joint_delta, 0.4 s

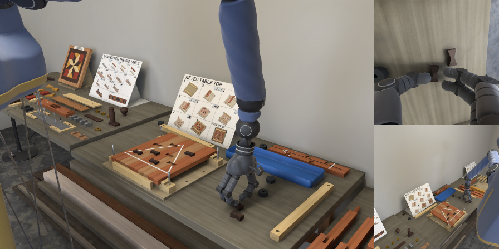R joints 47 95 -104 96 -39 2 -54, 241 -809 29, -11 7 -99, -79 59 14, 22, tips 0 -23 158, 15 22 160, -15 21 160. Torso joints 900. Base. Camera -776 -992 724, 88 31 -37, 32 -95 -2

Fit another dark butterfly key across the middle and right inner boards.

R492488494489515500502490t500505500i500494500m500495500 B500500500
